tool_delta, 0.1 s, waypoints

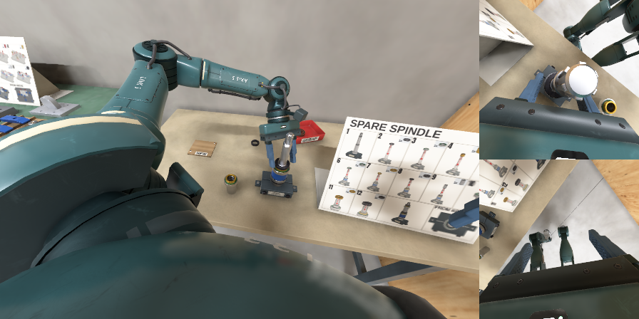R 365 229 57, 0 100 0, 69 0 -72, 110. L 134 362 343, 16 83 -53, -96 0 -28, 61. Base. Head 46 46. Camera 503, 0 72 69, 100 0 0

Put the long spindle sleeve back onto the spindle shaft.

R500500499 L497504489519503473500 B500500501 E497498
